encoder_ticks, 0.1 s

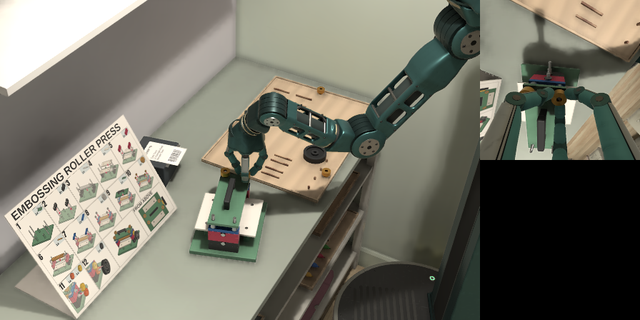R joints -17 30 93 -27 -92 -143, 560 98 134, 0 1 -100, -88 47 1, 20, tips 0 -20 151, 15 9 151, -15 9 152. Torso joints 695. Base. Camera 451 1415 1303, 7 -76 -65, -99 -10 1
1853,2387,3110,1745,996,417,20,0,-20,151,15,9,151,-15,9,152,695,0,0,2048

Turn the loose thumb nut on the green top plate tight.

1832,2421,3050,1637,919,591,6,0,-17,150,12,7,149,-11,7,150,695,0,0,2048
